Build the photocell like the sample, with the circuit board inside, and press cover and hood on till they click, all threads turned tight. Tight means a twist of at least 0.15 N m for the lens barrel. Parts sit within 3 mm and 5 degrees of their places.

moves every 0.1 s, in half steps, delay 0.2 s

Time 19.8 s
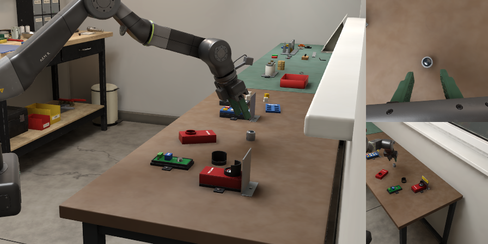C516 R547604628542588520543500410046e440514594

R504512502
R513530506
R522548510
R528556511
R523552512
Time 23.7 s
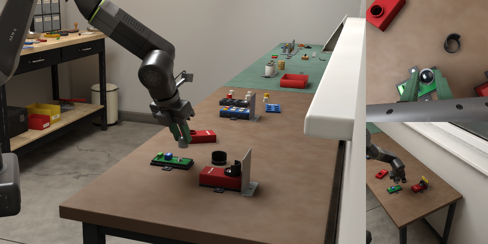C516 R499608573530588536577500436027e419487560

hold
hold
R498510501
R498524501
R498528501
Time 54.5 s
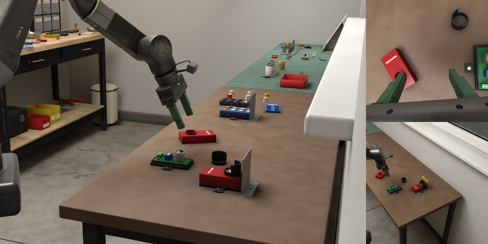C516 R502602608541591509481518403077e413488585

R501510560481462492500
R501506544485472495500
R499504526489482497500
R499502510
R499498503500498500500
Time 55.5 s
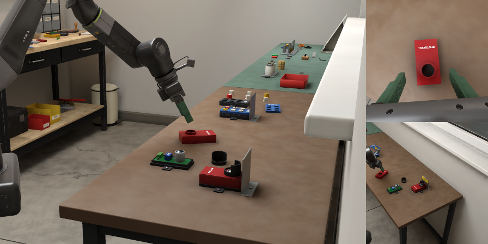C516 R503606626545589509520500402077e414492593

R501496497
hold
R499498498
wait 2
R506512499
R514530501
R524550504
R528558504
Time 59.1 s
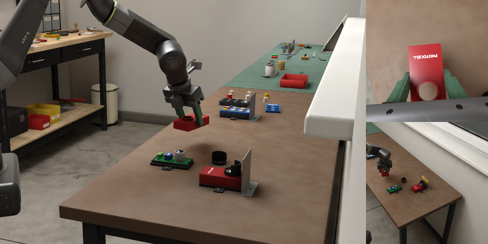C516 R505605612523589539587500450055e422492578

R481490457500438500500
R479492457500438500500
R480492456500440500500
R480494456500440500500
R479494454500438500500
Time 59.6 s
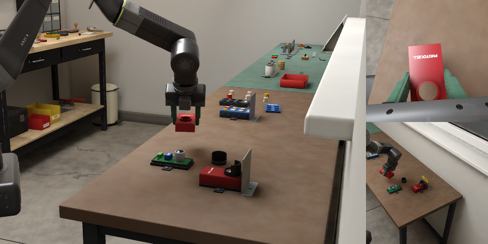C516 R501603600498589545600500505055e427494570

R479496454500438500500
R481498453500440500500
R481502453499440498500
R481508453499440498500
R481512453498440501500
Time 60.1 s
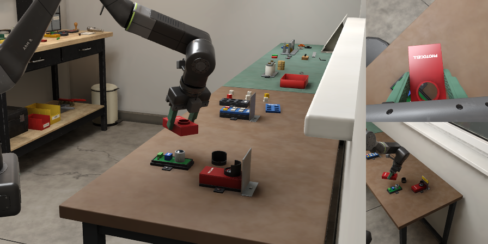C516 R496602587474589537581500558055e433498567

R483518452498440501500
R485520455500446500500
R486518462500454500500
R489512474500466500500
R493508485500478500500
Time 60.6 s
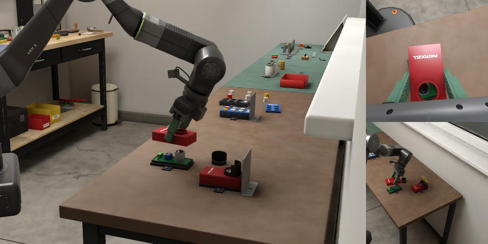C516 R492607575459589519542500591055e438503567

R496504493
hold
R497498499500500500500
hold
R498500501
R498510501
R498522501
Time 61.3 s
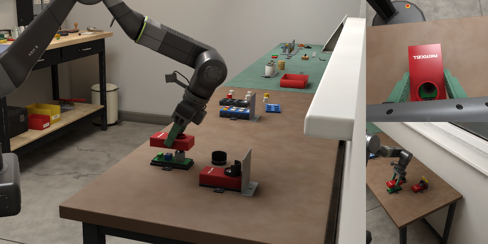C516 R491608573457589515533500594055e439504568

R498536501
R498542501
R498532501
R498518501
R498508501
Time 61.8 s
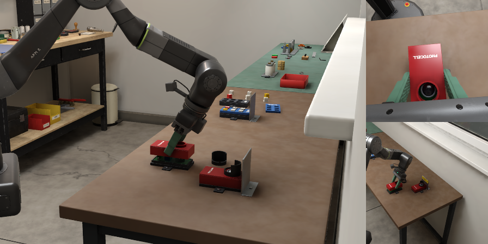C516 R491616573457589515533500594055e443508568

R497504499
R500500500
R500500500500498500500
R498500501
R497500502
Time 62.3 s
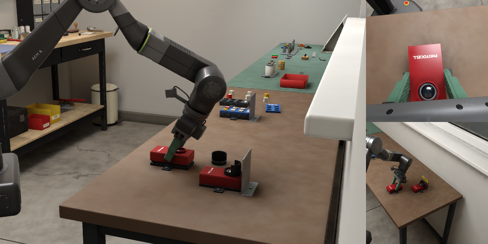C516 R492618573457589515533500594055e444509569

R496498500
R496498500500502500500
R496498498
R499498498500502500500
R500500500
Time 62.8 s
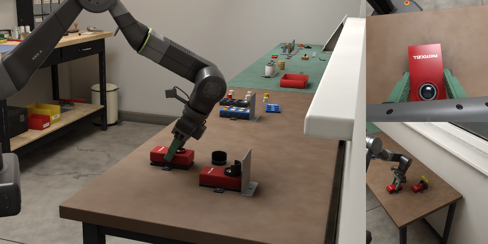C516 R491619573457589515533500594055e443509569

R501500502
hold
R497498502
R497500502
R497502499
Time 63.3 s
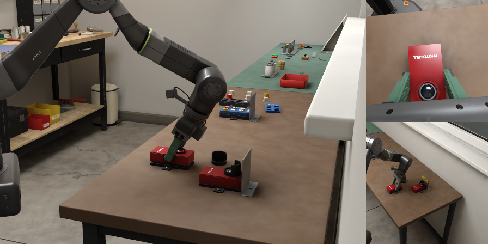C516 R492619573457589515533500594055e444509569

hold
hold
R497498499500498500500
hold
R498498501
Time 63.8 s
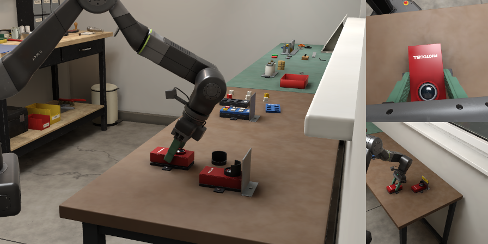C516 R491619573457589515534500594055e444509569

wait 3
R497498502
hold
hold
R498504501
R498512501
R497516502
R497518502
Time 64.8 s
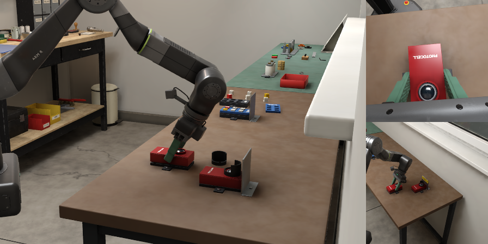C516 R491620574457589515533500594055e444510569

R497520502
hold
hold
R497510502
R497502502
R497498502
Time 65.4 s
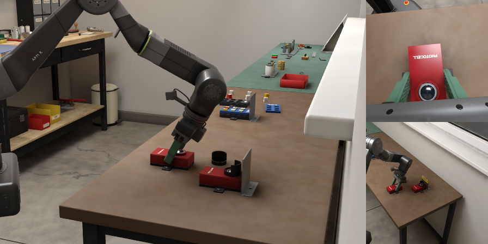C516 R491620573457589515533500594055e444510569

hold
R497496502
hold
hold
R498498501
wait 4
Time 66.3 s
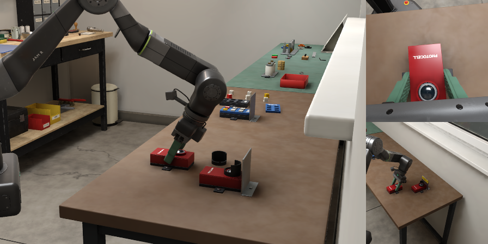C516 R491620573457589515533500594055e444510569

hold
hold
hold
R498498501500500500512
hold
R497498502
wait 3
R503490498
R510478497499500498500
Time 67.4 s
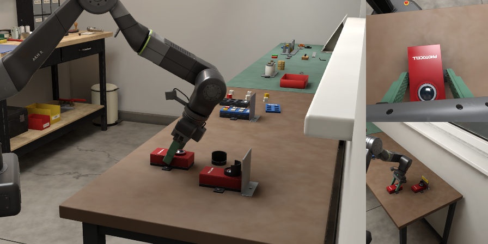C516 R491620574457589515533500594067e444509569

R518464499498500492500
R526454501495500484496
R535450504490500471500
R544454507485502460493
R547468512482502450500
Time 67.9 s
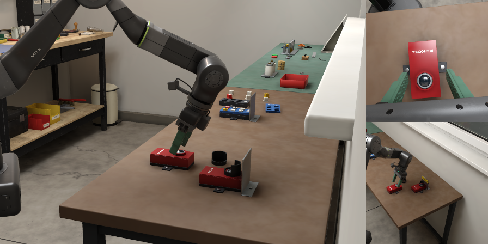C516 R498611574468594511533500594064e439504569

R549480515479500445500
R550490517477500442500
R550496517478502441500
R544500515480502444500
R536500513484500454500
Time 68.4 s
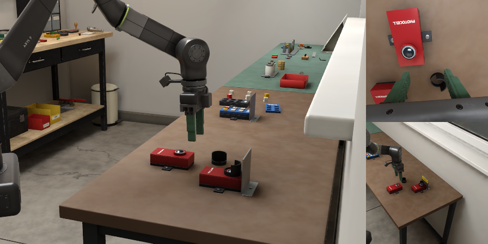C516 R511606577517598493535501594060e427494575

R525500511489500467500
R513502506494500478500
R505502504496500489500
hold
R499498498
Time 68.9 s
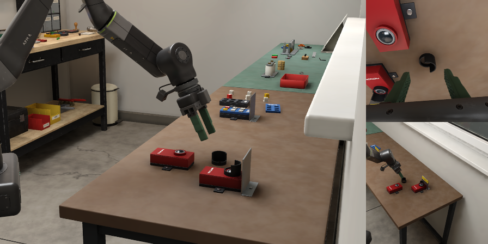C516 R517606580542589484535500594060e425494579

hold
hold
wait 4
R504514495
R514530492
R524550490
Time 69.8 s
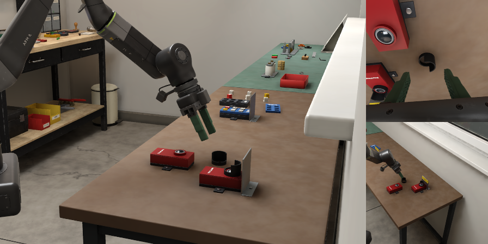C516 R518606580543589484535501594060e425494579

R529560490
R523554488
R518540491
R511526496
R505516497
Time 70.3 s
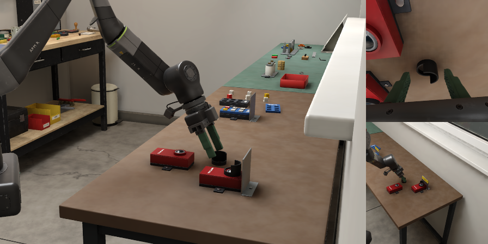C516 R524620577542589483535501594060e436503579

R501506497
hold
hold
R500498500502500499471
hold
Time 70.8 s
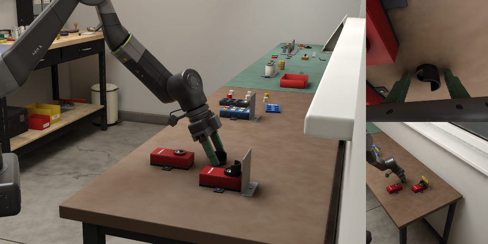C516 R526623577542589484535501594060e437505580

hold
R497498499
hold
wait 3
R497490499500502500500
R496480500500504500500
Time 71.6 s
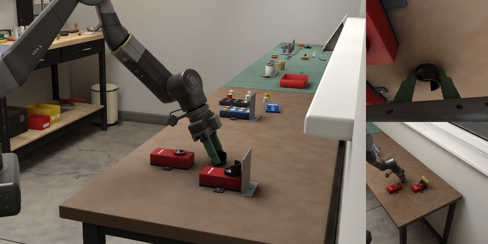C516 R526623577543589484535500594040e437505579

R492468498500512500500
R485460495500524500500
R480456493500538500500
R474456492500546500500
R470460490498552501500
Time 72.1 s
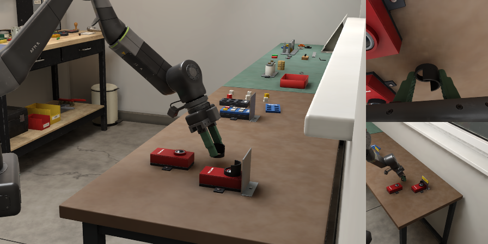C516 R523615576539589477551500586040e433501580

R468464489498556501500
R467470492500558500500
R467476492500558500500
R466482490500558500500
R466486490500558500500
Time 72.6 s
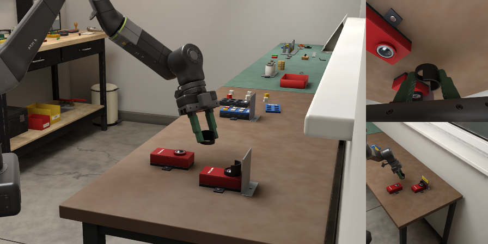C516 R515606573523589461587500550040e430499582

R465490493500558500500
R465492493501556502500
R466494495501556502500
R466498495500558500500
R466502495498558501500
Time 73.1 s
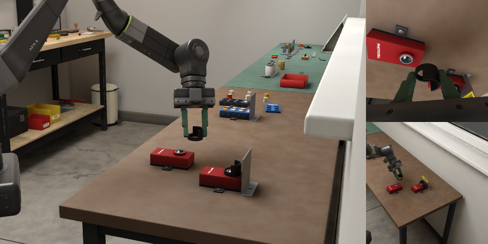C516 R506604571499589455600500498040e431500583

R466506495500556500500
R470508497500550500500
R473508498500542500500
R480508498498530501500
R487506498498520501500
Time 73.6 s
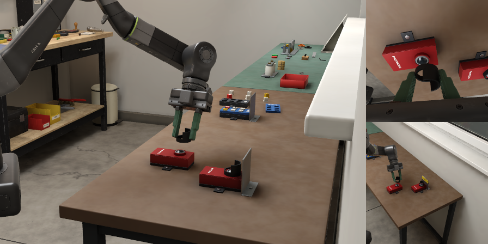C516 R498605571478589460588500452040e434503582

R493502500500510500500
hold
hold
hold
R500506500
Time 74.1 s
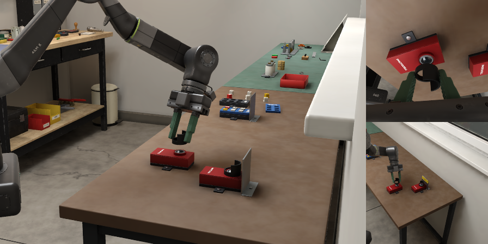C516 R497606570474589462583500444040e435504582

R500516500
R500524500
R500526500
R499518498
R497510499
R497504499
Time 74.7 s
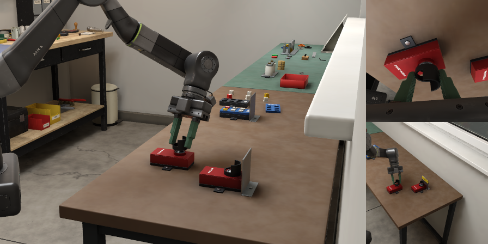C516 R497612571474589462583500444040e438506583

R499502498
R500502500
hold
hold
R497500502
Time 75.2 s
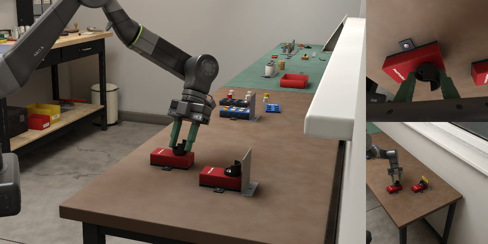C516 R497613570474589462583500444040e438507583

R496500500
R496500498
hold
R499500498
R500500500
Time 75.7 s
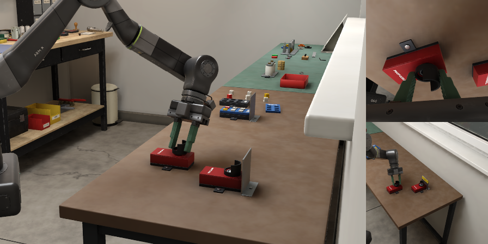C516 R497613570474589462583500444040e438507583

hold
hold
R497506499
R497514499
R497518499
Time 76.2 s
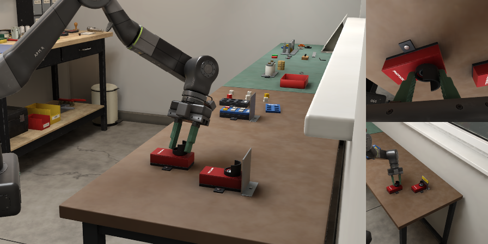C516 R497614571474589462583500444040e438507583

R499524498
hold
R497524499
hold
hold
R497528499
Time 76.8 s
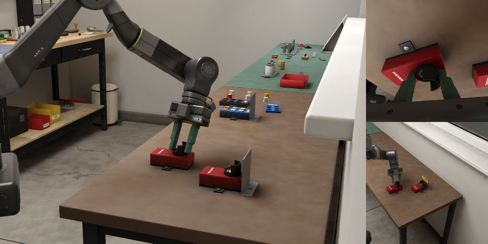C516 R497614571474588461583499444040e439508583

R497530499
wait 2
R499516498
R499506498
R499500498
R499498498
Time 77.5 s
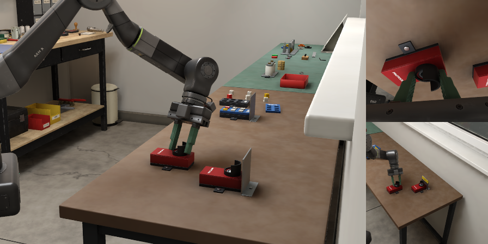C516 R497615571474589461583500444040e439508583

hold
hold
R499498498502500499513
hold
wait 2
R498500501
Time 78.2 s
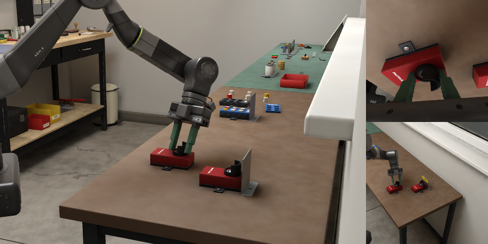C516 R497614570475589462583500444052e438507583

hold
hold
hold
R500486504
R506472510
R511446519
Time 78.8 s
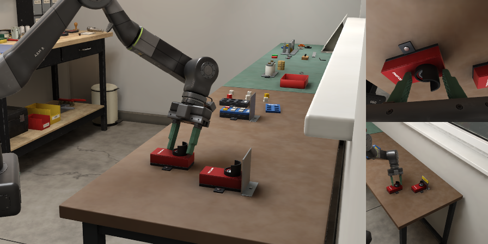C516 R497614571474589462583500444053e438507583

R514426524
R515408526
R514404524
R510422517
R506448510
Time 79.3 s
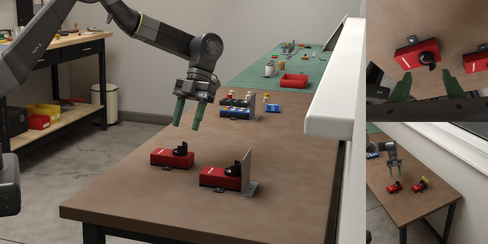C516 R501594577475589462583500444053e434503584

R503476505
hold
R497500499
hold
hold
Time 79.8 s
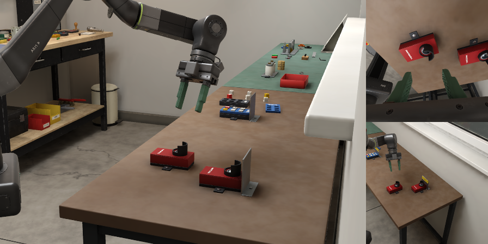C516 R502587579475589462583500444053e433502584

hold
hold
hold
hold
hold
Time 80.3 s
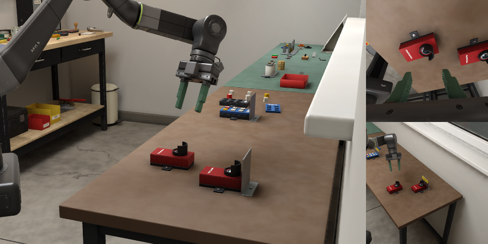C516 R502587579475589462583500444053e433502584

hold
hold
hold
hold
hold
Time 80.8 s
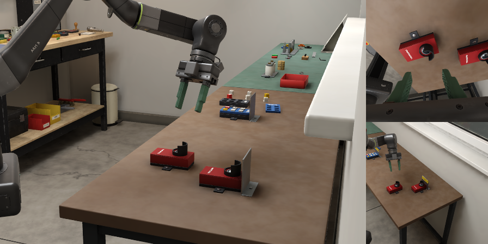C516 R502587579475589462583500444053e433502584

done
